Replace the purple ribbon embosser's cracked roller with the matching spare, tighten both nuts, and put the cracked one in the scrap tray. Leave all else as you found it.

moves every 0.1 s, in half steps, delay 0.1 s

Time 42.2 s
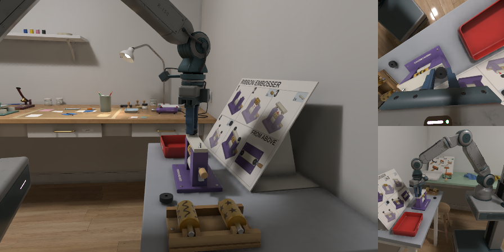C511 R503541429500600500518500598029e438441386

R503498500499386501500
R504498501499384501500
R504498501500384500500
R504498501500384500500
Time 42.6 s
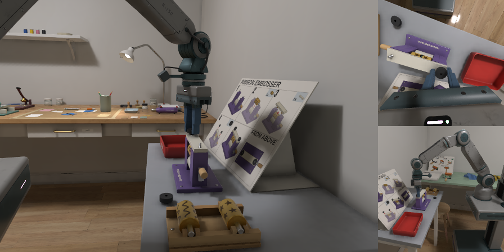C511 R503541429499600500439500579029e443442380

R503498503500384500500
R503498503500384500500
R503498503500384500500
R502498504501384501500
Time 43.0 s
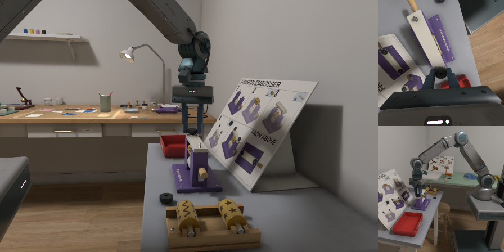C511 R504541428500600500400500508029e446443375

R500498503501384501500
R500498503500384503500
R500498503500384503500
R499498501500386503500
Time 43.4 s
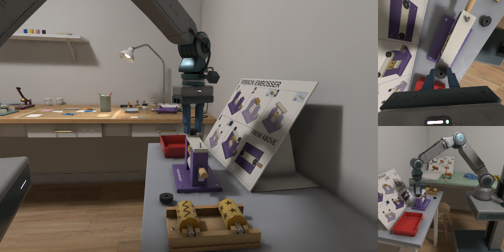C511 R504541428501600500427500431029e450445369

R499498501500386503500
R499498501499402501500e525520474
R499498501499444501500
hold
